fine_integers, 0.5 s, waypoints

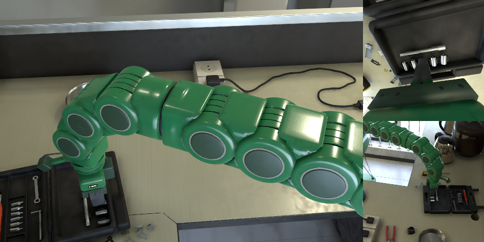R 415 778 30, 0 0 -100, 98 19 0, 0. Camera -129 637 759, 73 -6 -68, -8 -100 0
41459,77793,3023,20004,24174,-24,0

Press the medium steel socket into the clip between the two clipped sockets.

41358,77987,1661,20005,24191,-4,0
